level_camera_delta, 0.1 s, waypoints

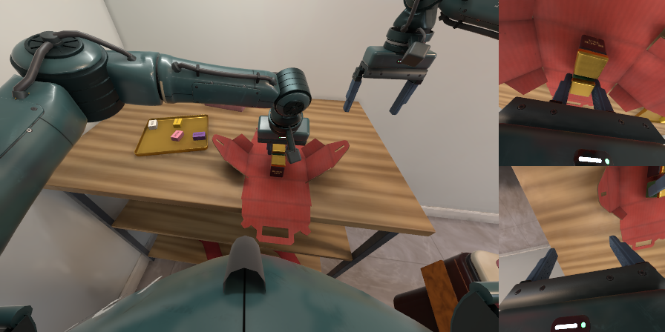R 294 216 405, 1 100 0, -99 1 13, 98. L 81 332 379, 5 94 35, -99 1 12, 37. Base. Head -1 46. Camera 1178, 0 72 69, 100 0 0

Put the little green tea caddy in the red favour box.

R501499501 L500506500500500500498 B500500500 E501496
